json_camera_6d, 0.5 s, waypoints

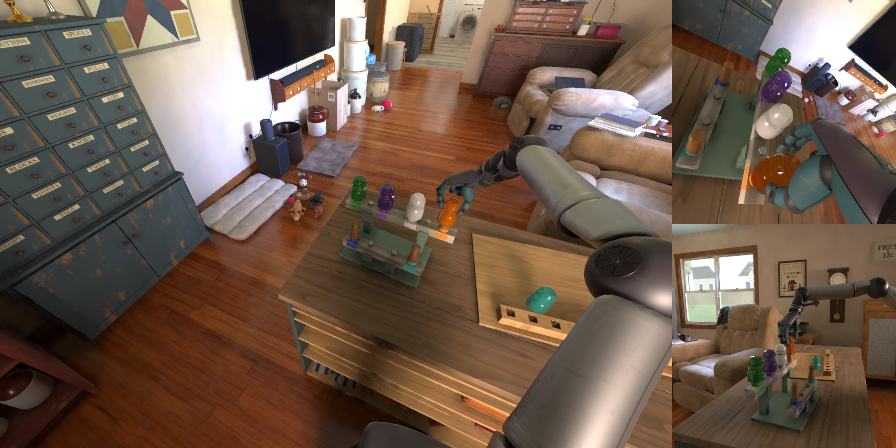R 338 -50 770, 2 75 67, -65 -50 58, 41, tips 16 19 124, 24 73 125, 6 77 125, -10 40 65, -22 39 59. Base. Camera 734, 0 -72 -69
{"arm": {"position": [0.338, -0.050, 0.770], "rotation": [-0.762, 0.442, -0.473, -0.647, -0.500, 0.576], "gripper": 0.041, "thumb": [0.016, 0.019, 0.124], "index": [0.024, 0.073, 0.125], "middle": [0.006, 0.077, 0.125], "ring": [-0.010, 0.040, 0.065], "little": [-0.022, 0.039, 0.059]}, "base": [0.000, 0.000, 0.000]}

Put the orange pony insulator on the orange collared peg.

{"arm": {"position": [0.338, -0.049, 0.772], "rotation": [-0.929, -0.239, 0.284, 0.371, -0.618, 0.693], "gripper": 0.023, "thumb": [0.019, 0.057, 0.111], "index": [0.022, 0.053, 0.120], "middle": [0.006, 0.056, 0.118], "ring": [-0.010, 0.040, 0.060], "little": [-0.020, 0.039, 0.054]}, "base": [0.000, 0.001, 0.000]}
